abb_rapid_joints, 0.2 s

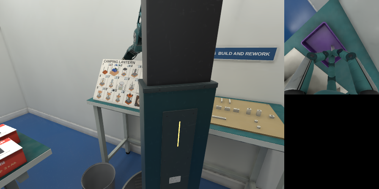R joints -9 35 42 37 -57 96, 605 128 72, 17 -8 -98, -27 -96 3, 1, tips 0 -7 151, 9 5 152, -8 5 153. Torso joints 824. Base. Camera -544 180 370, 92 -15 -35, -17 -99 -2
MoveAbsJ [-9.4,35.5,41.7,37.0,-56.7,95.7], vmax, fine, tool0;
g_MoveTo 1.0;
Set_thumb [0.0,-7.2,151.0];
Set_index [8.5,4.9,152.5];
Set_middle [-8.2,4.7,152.5];
Set_torso [824.5];
Set_base [0.0,0.0,0.0];

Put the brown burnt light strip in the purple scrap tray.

MoveAbsJ [-9.4,35.6,41.3,37.1,-56.5,95.5], vmax, fine, tool0;
g_MoveTo 4.9;
Set_thumb [0.0,-10.2,151.0];
Set_index [10.5,5.9,152.5];
Set_middle [-10.2,5.7,152.5];
